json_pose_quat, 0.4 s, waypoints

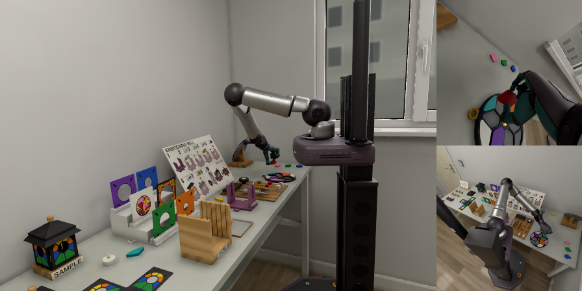R 243 -396 78, -21 -10 -97, -50 -85 19, 20, tips 17 23 107, 17 69 108, 7 45 63, -10 43 56, -22 42 51. Base. Camera 258 1208 485, 18 -97 -18, -98 -17 -6
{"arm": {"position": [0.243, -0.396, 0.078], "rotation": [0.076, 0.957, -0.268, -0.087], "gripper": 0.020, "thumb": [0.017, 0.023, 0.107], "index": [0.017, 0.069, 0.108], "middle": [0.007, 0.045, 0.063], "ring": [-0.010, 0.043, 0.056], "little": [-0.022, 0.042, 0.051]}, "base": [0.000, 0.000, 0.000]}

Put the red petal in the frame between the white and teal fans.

{"arm": {"position": [0.236, -0.355, 0.038], "rotation": [-0.013, 0.900, -0.409, -0.153], "gripper": 0.004, "thumb": [0.017, 0.027, 0.105], "index": [0.018, 0.062, 0.105], "middle": [0.007, 0.044, 0.063]}}
